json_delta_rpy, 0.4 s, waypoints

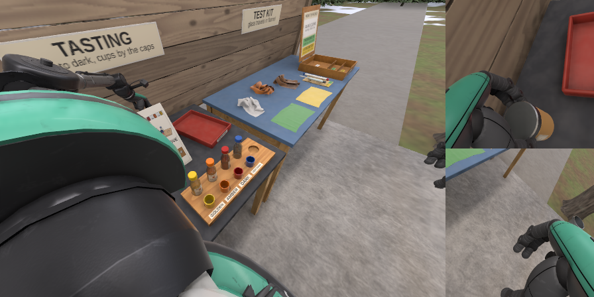R 519 -134 312, 0 0 -100, 99 14 0, 50, tips 15 14 124, 24 79 125, 6 79 126, -10 40 66, -21 39 59. L 261 816 145, -4 -17 -98, -63 -76 16, 42, tips 15 -17 124, 25 -75 125, 5 -74 125, -10 -43 56, -22 -42 51. Base. Head 45 45. Camera 74 58 583, 47 50 -73, 70 -71 -3

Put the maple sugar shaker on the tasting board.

{"right": {"position": {"x": -0.1, "y": -0.5, "z": 0.0}, "grip": 0.52, "thumb": {"thumb_x": 0.1, "thumb_y": 0.1, "thumb_z": 0.0}, "index": {"index_x": 0.0, "index_y": 0.7, "index_z": -0.1}, "middle": {"middle_x": 0.0, "middle_y": -0.1, "middle_z": 0.0}, "ring": {"ring_x": -0.1, "ring_y": -0.1, "ring_z": 0.0}, "little": {"little_x": -0.4, "little_y": 0.1, "little_z": -0.6}}, "left": {"position": {"x": 27.6, "y": -17.8, "z": 60.7}, "rotation": {"roll": -0.6, "pitch": 0.0, "yaw": -1.8}, "grip": 0.28, "thumb": {"thumb_x": 3.0, "thumb_y": -30.9, "thumb_z": -8.1}, "index": {"index_x": -2.3, "index_y": 17.6, "index_z": -4.0}, "middle": {"middle_x": 0.5, "middle_y": 14.4, "middle_z": -4.4}, "ring": {"ring_x": -0.2, "ring_y": -0.1, "ring_z": -0.2}, "little": {"little_x": 0.4, "little_y": 0.2, "little_z": 0.2}}, "base": {"forward": 0.0, "left": 0.2, "turn_left": 0.0}}
